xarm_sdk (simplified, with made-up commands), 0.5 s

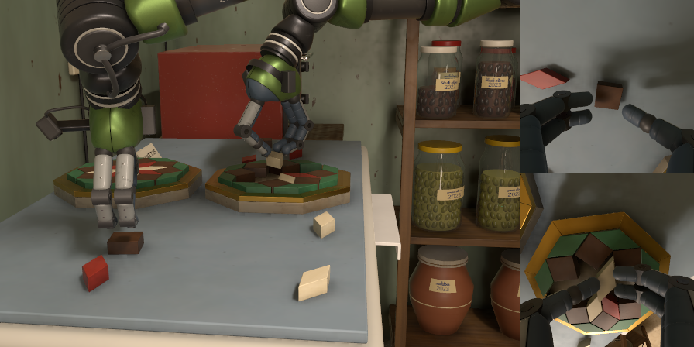R 493 -38 63, 0 -1 -100, -72 -69 1, 14, tips 0 -17 129, 12 15 131, -12 15 131. L 631 257 47, 0 -1 -100, 20 -98 1, 33, tips 0 25 129, 12 -24 131, -12 -24 131. Base. Camera 373 928 273, 14 -96 -24, -99 -14 -2
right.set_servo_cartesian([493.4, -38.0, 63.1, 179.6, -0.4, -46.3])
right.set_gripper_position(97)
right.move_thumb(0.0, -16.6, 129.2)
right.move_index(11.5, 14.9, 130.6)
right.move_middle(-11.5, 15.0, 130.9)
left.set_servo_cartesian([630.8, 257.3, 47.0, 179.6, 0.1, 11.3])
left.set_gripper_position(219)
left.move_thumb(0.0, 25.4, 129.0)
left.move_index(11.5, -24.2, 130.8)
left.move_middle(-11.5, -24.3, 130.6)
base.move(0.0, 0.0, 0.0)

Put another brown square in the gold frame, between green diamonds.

right.set_servo_cartesian([493.2, -34.8, 62.6, 180.2, -0.1, -45.8])
right.set_gripper_position(0)
right.move_thumb(0.0, -10.5, 126.0)
right.move_index(11.5, 10.3, 128.7)
right.move_middle(-11.5, 10.5, 129.0)
left.set_servo_cartesian([631.6, 258.7, 45.9, 179.8, -0.4, 12.0])
left.move_thumb(0.0, 26.0, 129.1)
left.move_index(11.5, -23.6, 130.8)
left.move_middle(-11.5, -23.6, 130.6)
base.move(0.2, 0.0, 0.0)
